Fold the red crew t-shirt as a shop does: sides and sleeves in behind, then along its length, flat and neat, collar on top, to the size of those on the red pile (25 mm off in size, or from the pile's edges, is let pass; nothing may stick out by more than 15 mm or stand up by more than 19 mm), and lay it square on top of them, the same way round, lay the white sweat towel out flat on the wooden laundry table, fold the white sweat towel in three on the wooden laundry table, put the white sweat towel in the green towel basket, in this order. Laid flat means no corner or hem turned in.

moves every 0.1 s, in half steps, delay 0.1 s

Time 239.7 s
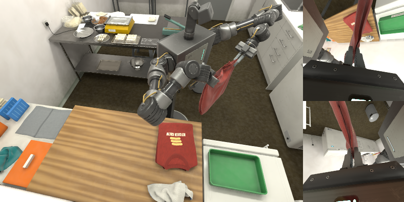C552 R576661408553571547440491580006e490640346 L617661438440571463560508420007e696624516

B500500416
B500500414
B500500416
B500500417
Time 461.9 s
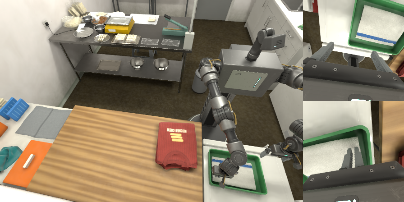C552 R597781309499600500402499520008e596696373 L667739323500600500402500520108e719651353

hold
hold
R500506500499500497500
R500510500
R500514500
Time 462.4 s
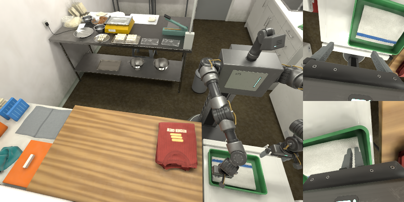C552 R597781309500600500402500520008e596696373 L667739323500600500402500520108e719651353

R502512501 L500500500
R502512501
R502512501
R499512502
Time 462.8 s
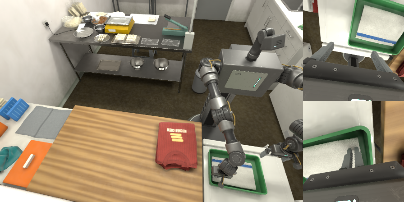C552 R597784309500600499402501520008e596698373 L667739323500600500402500520108e719651353

R499512502
R499512502
R502512501501500498497
R502508501e511520504
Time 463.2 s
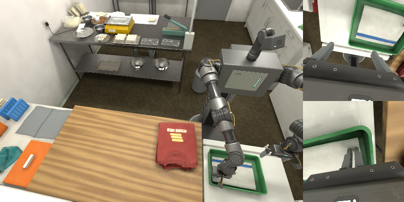C552 R597786309500600500402501520008e596700373 L667739323500600500402500520108e719651353

Re512516502
hold
R500500500500500500508
hold
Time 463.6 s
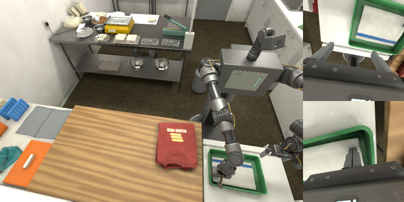C552 R597787309501600500402501520001e598702374 L667739323500600500402500520108e719651353

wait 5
R500500500
R500502500 L500502500
R500506500e500506500 L500506500e497502501
R500508500e500508500 L500508500e497506501
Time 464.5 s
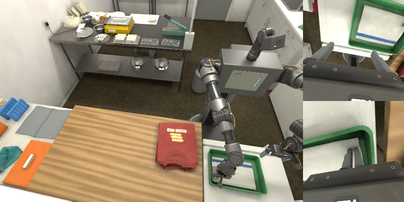C552 R597788309501600500402501520007e598702374 L667739323500600500402500520108e719651353

R500510500e500510500 L500508500e499508502
R500508500e500508500 L500506500
R499508502e500508500 L500508500
R500506500
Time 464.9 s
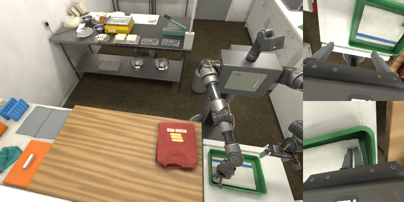C552 R597789309501600500402501520007e598704374 L667740323500600500402500520108e719653354

R500506500 L500504500
hold
hold
hold
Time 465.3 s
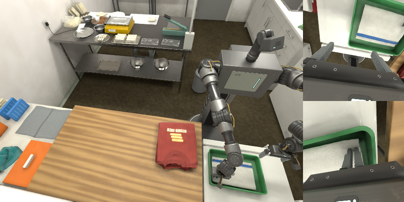C552 R597790309501600500402501520007e597704374 L667741323500600500402500520108e719653353

R499500502
R499492502
R500482500
R500472500499498502500
R499462502
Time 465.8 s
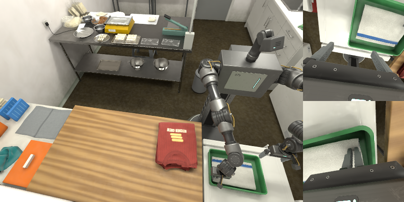C552 R597788309501600500402501520007e597703374 L667741323500600500402500520108e719653353

R499452502
R499444502
R501438503502500501507
R500436506
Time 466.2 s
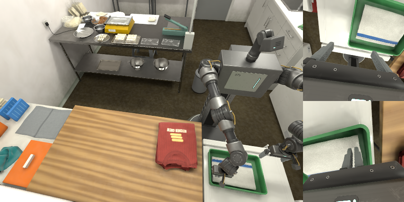C552 R597779309500600499402501519007e594695373 L667741323500600500402500520108e719653353

R498434510502500501525
R495434519
R496434528500500500531
R494434534
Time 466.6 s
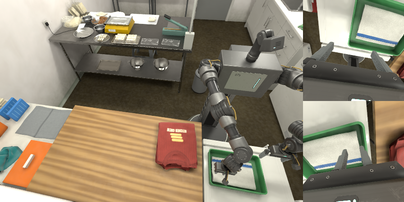C552 R597766311500600500402500519036e589683372 L668741323500600500402500520108e719653353

R495438538500500500526
R494442540
R495446543500500500518e446444521
R496450545e453438525
